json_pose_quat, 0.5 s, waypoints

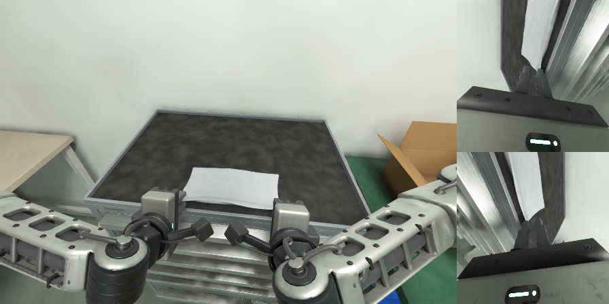R 369 -87 640, 86 -6 -51, 51 -3 86, 14. L 386 125 636, 86 -6 -51, -51 4 -86, 14. Base. Head 3 40. Camera 126 5 1000, 76 4 -64, 5 -100 0
{"right": {"position": [0.369, -0.087, 0.640], "rotation": [0.360, 0.635, 0.595, 0.337], "gripper": 0.014}, "left": {"position": [0.386, 0.125, 0.636], "rotation": [0.339, -0.591, 0.636, -0.362], "gripper": 0.014}, "base": [0.000, 0.000, 0.000], "head": [0.052, 0.699]}

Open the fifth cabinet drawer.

{"right": {"position": [0.368, -0.087, 0.640], "rotation": [0.360, 0.635, 0.595, 0.338]}, "left": {"position": [0.386, 0.124, 0.636], "rotation": [0.340, -0.591, 0.636, -0.363]}, "base": [-0.092, 0.006, -0.133], "head": [0.053, 0.702]}
